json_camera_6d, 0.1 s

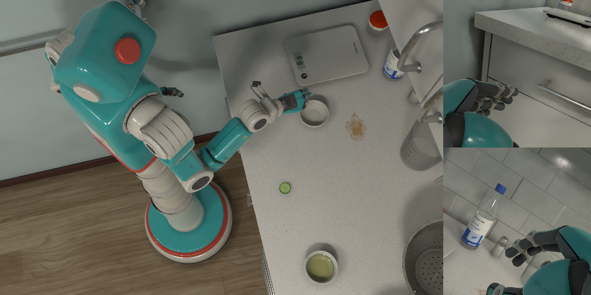R 199 -134 1201, 43 -20 88, 84 -26 -47, 24, tips 10 14 82, 15 48 83, 4 48 82, -6 26 44, -14 26 40. L -146 -136 1468, 79 58 20, -50 80 -33, 63, tips 10 8 81, 14 -69 82, 3 -70 83, -8 -70 80, -19 -69 68. Camera 2201, -7 -34 -94
{"right": {"position": [0.199, -0.134, 1.201], "rotation": [-0.325, -0.944, -0.055, 0.844, -0.264, -0.468], "gripper": 0.024, "thumb": [0.010, 0.014, 0.082], "index": [0.015, 0.048, 0.083], "middle": [0.004, 0.048, 0.082], "ring": [-0.006, 0.026, 0.044], "little": [-0.014, 0.026, 0.040]}, "left": {"position": [-0.146, -0.136, 1.468], "rotation": [0.355, -0.159, -0.921, -0.502, 0.799, -0.331], "gripper": 0.063, "thumb": [0.010, 0.008, 0.081], "index": [0.014, -0.069, 0.082], "middle": [0.003, -0.070, 0.083], "ring": [-0.008, -0.070, 0.080], "little": [-0.019, -0.069, 0.068]}}

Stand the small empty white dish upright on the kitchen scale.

{"right": {"position": [0.201, -0.127, 1.220], "rotation": [-0.325, -0.944, -0.055, 0.843, -0.263, -0.468], "gripper": 0.024, "thumb": [0.010, 0.015, 0.082], "index": [0.015, 0.048, 0.082], "middle": [0.004, 0.049, 0.083], "ring": [-0.007, 0.026, 0.044], "little": [-0.014, 0.026, 0.039]}, "left": {"position": [-0.145, -0.129, 1.487], "rotation": [0.355, -0.158, -0.921, -0.502, 0.799, -0.330], "gripper": 0.063, "thumb": [0.010, 0.008, 0.081], "index": [0.014, -0.069, 0.082], "middle": [0.003, -0.070, 0.083], "ring": [-0.008, -0.070, 0.080], "little": [-0.019, -0.069, 0.068]}}
